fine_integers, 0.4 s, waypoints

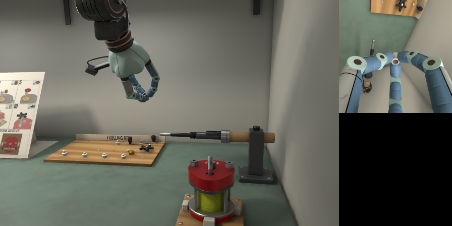R 568 24 215, 60 3 -80, 80 1 60, 8, tips 0 -13 146, 11 6 146, -10 6 146. Base. Camera -31 -373 309, 86 47 -20, 47 -88 -3
56759,2362,21535,18417,18835,6449,846,0,-1260,14597,1068,603,14590,-1031,579,14608,0,0,0

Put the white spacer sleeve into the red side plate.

47705,-10116,23034,16129,21842,2344,0,0,-713,14331,385,264,14266,-374,193,14198,3,0,0
